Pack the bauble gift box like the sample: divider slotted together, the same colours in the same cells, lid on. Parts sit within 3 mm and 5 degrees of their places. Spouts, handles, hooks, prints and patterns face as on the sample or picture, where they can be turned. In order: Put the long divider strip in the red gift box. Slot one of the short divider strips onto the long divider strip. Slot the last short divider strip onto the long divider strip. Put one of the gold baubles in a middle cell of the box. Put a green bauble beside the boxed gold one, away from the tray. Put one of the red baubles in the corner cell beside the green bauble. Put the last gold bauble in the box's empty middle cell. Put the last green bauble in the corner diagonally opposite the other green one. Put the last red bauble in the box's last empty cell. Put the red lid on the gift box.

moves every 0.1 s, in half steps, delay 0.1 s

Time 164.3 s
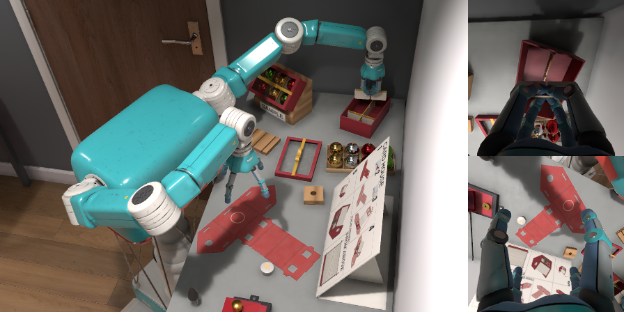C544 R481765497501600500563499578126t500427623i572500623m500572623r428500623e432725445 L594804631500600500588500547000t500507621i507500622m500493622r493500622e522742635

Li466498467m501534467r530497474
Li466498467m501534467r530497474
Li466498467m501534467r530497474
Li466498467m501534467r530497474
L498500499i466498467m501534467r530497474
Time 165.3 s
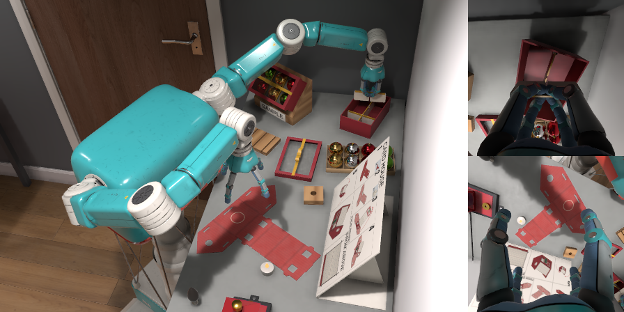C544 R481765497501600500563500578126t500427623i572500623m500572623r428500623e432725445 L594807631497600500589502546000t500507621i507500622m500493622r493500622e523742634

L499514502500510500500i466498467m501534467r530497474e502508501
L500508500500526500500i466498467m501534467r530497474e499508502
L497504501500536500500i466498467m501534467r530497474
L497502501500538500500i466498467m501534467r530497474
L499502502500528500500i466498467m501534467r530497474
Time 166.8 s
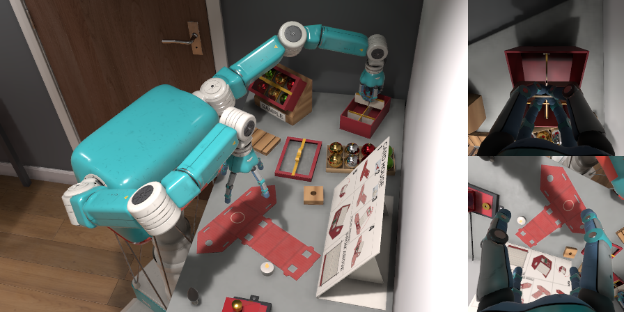C544 R481765497501600500563499578126t500427623i572500623m500572623r428500623e432725445 L594812630497600500598503519000t500507622i507500622m500493622r493500622e524744634

Li466497467m501534467r530497475
Li466497467m501534467r530497475
L499498502i466497467m501534467r530497475
L499500502i466497467m501534467r530497475
L499506502i466497467m501534467r530497475
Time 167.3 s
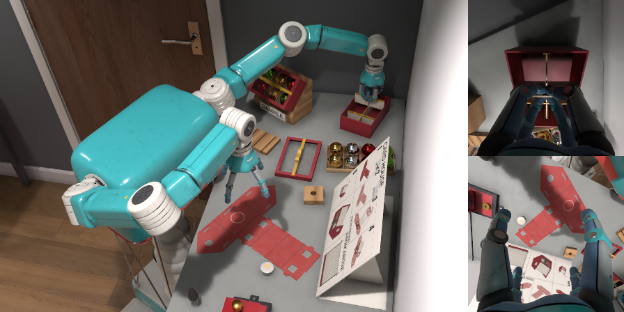C544 R481765497501600500563499578126t500427623i572500623m500572623r428500623e432725445 L594812630497600500598503519000t500507622i507500622m500493622r493500622e524744634

L499510502i466497467m501534467r530497475
L499514502i466497467m501534467r530497475
L500516500i466497467m501534467r530497475
L500518500i466497467m501534467r530497475
L499518502i466497467m501534467r530497475
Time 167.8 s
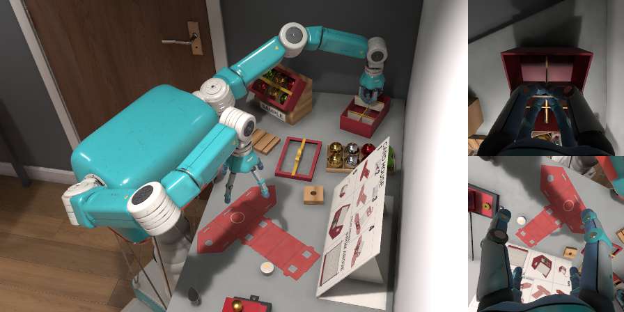C544 R481765497501600500563499578126t500427623i572500623m500572623r428500623e432725445 L594815630497600500598503519000t500507622i507500622m500493622r493500622e524745633

L499514502i466497467m501534467r530497475
Li466497467m501534467r530497475
Li466497467m501534467r530497475
Li466497467m501534467r530497475
Lt501481487i467498469m501533469r529498477
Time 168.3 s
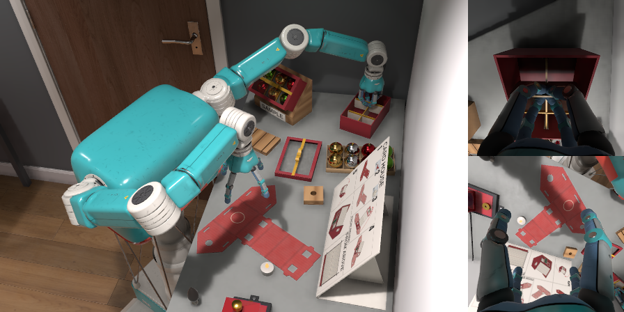C544 R481765497501600500563499578126t500427623i572500623m500572623r428500623e432725445 L594818630497600500598503519000t500507622i507500622m500493622r493500622e525746633

Lt500490494i482498487m501518487r515498490
Lt500501500i500500501m500500501r500500501
Lt500502500i502500500m500498500r498500500
Lt500503500i503500500m500497500r498500500
Lt500503499i503500499m500497499r497500499
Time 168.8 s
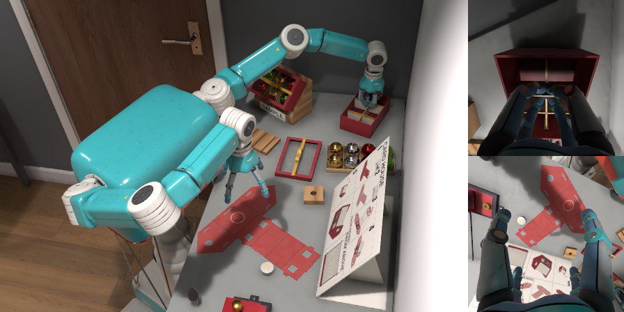C544 R481765497501600500563499578126t500427623i572500623m500572623r428500623e432725445 L594818630497600500598503519004t500509622i509500623m500491623r491500623e525746633

Lt500506500i507500500m500494500r494500500
Lt500507501i508500501m500492501r492500501
hold
Li503500501m500497501r497500501
hold
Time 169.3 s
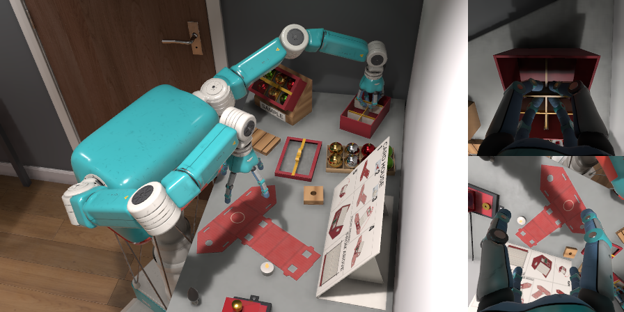C544 R481765497501600500563499578126t500427623i572500623m500572623r428500623e432725445 L594818631497600500598503519019t500516623i516500623m500484623r484500623e525746633

L498490499
L498480499499500497500
L500472500498500495500
L500472500
L499480502499472497500
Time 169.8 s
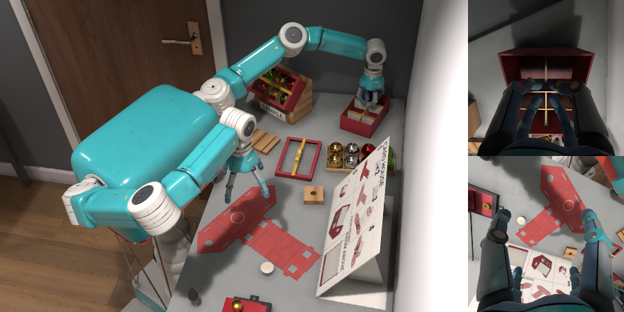C544 R481765497501600500563499578126t500427623i572500623m500572623r428500623e432725445 L594815630499600500598501519020t500517623i517500623m500483623r483500623e523745634

L499490502501430498500
L498496499500404500500
L498498499500396500500
L500500500500422500500
L499502502500464500500
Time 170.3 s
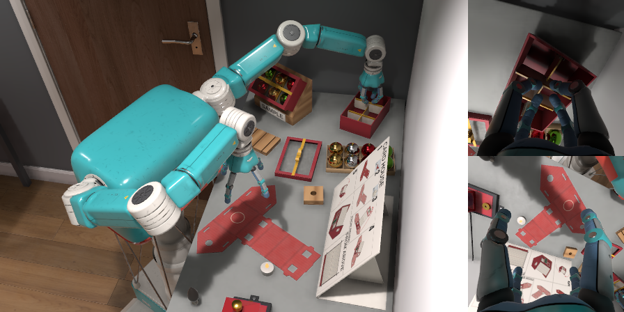C544 R481765497501600500563499578126t500427623i572500623m500572623r428500623e432725445 L594813630500600500568500573020t500517623i517500623m500483623r483500623e523744635

L499506502
L497512501
L498516499e504498493
L499520502
L500520500
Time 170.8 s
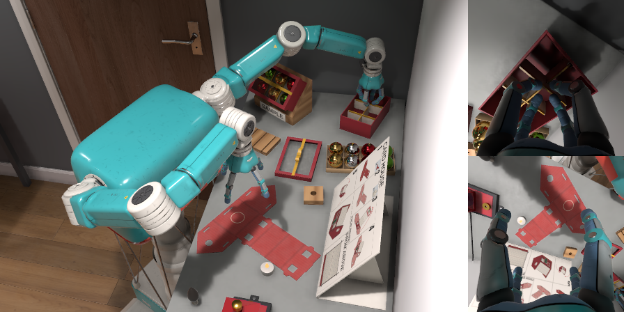C544 R481765497501600500563499578126t500427623i572500623m500572623r428500623e432725445 L594816630500600500556500583020t500517623i517500623m500483623r484500623e523744634

L499520502
L499514502r499500500
hold
hold
L499500502
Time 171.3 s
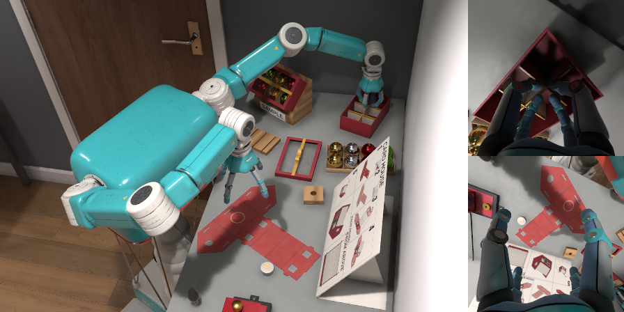C544 R480765497501600500563499578126t500427623i572500623m500572623r428500623e432725445 L594818630500600500556500583020t500517623i516500623m500484623r484500623e524745634

L499490502t500499501m500499501
L499476502
L497464501
R497496501 L497462501
L499470502t500500499
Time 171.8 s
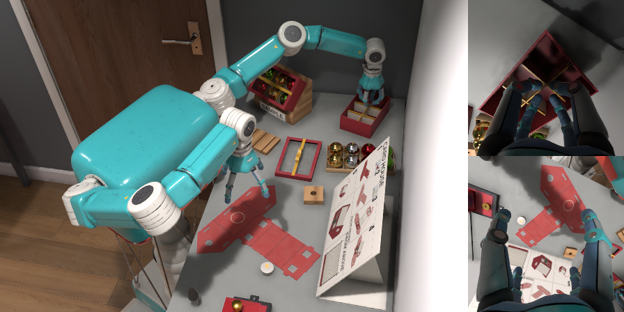C544 R481765497501600500563499578126t500427623i572500623m500572623r428500623e432725445 L594814630500600500556500583020t500516624i517500623m500483624r483500623e523743635

L500480500
hold
hold
hold
Lt500503502i504500501m500498501r496500502
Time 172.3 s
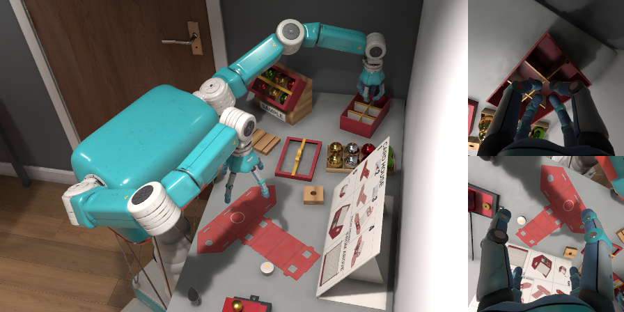C544 R481765497501600500563499578126t500427623i572500623m500572623r428500623e432725445 L594810630500600500556500583020t500516623i517500623m500483624r483500623e522743635

Lt500517505i523500505m500484504r483500505
Lt500534505i546500503m500464504r450500502
Lt500545501i569500488m500452500r433500490
Lt500540496m500457496r437500481
Lt500526494
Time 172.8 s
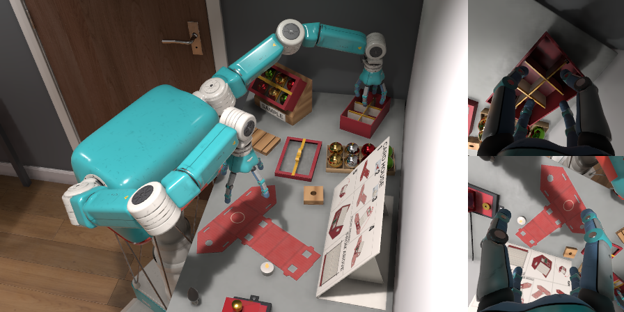C544 R481765497501600500563499578126t500427623i572500623m500572623r428500623e432725445 L594810630500600500556500583079t500547629i556500628m500454629r444500628e522743635

Lt500513496i515500490r482500488
Li509500493r493500494
Li507500494r497500497
hold
L495498493t500490500m500508499
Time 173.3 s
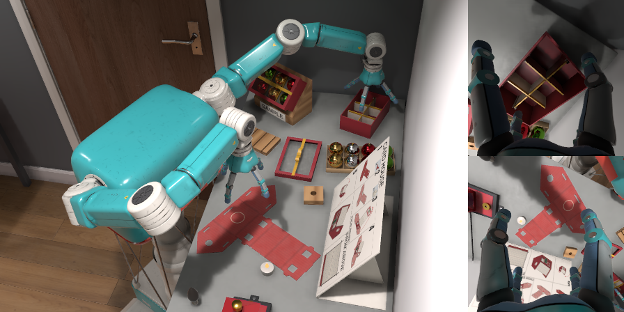C544 R481765497501600500563499578126t500427623i572500623m500572623r428500623e432725445 L594810630500600500556500583126t500573623i595500610m500427624r404500609e522743635

L485498476500504500500t500487500m500512499
L473498457500508500500t500488500
L460500438500510500500t500491499m500510499
L452500423498512499500t500493500m500512500
L447500416498514499500t500495500m500513500
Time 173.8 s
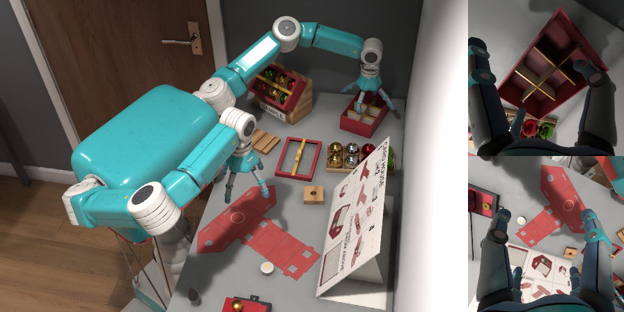C544 R481765497501600500563500578126t500427623i572500623m500572623r428500623e432725445 L589810621500600500560500580106t500559623i596500608m500440623r404500608e519741639

L445500415500514500500t500495500m500513500
L446498413500514500500t500494500m500512498
L446500413500512500500t500493500m500512494
L448500414499512502500t500492500m500512491
L446500413499514502500t500492499m500512490
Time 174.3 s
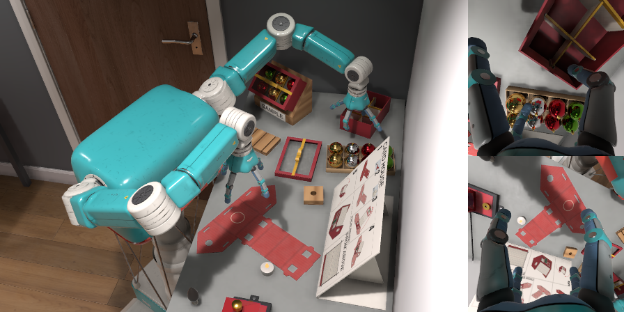C544 R481765497501600500563500578126t500427623i572500623m500572623r428500623e432725445 L572811596501600500571499571075t500549623i596500608m500461620r404500608e517740640

L446500413500514500500t500492497m500511493e515484476
L449500417498514499500t500491494m500511496
L451498420497514501500t500489492m500510499
L457500435499510502500t500488491m500513500
L469498452500508500500t500490494m500511500
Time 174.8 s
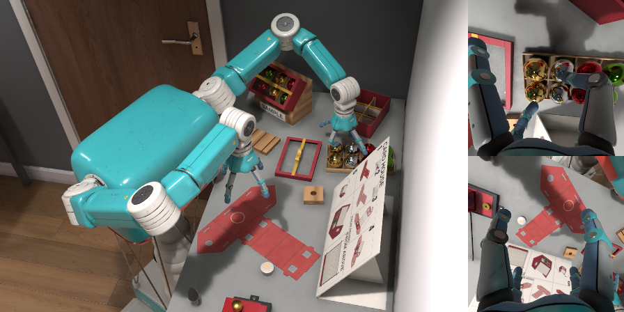C544 R481765497501600500563499578126t500427623i572500623m500572623r428500623e432725445 L560812575500600500578500562047t500536618i596500608m500476611r404500608e521737634

L481498472t500492496m500506499
Lt500494498m500504499
Lt500495499
Lt500495500m500502500
L500496500t500494500
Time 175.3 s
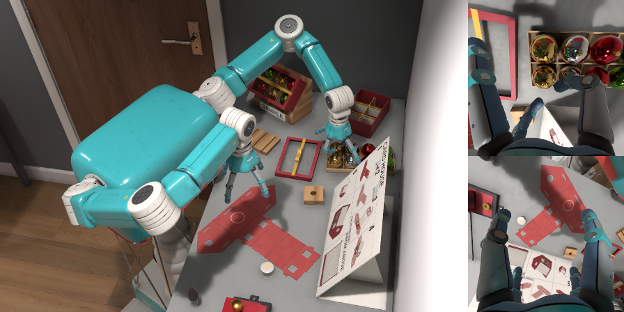C544 R481765497501600500563500578126t500427623i572500623m500572623r428500623e432725445 L555812568500600500581500559025t500524611i596500608m500485611r404500608e523737631

Lt500495500
Lt500495500
Lt500495500
Lt500500499m500502499
Lt500497497i497500503m500507495r503500503
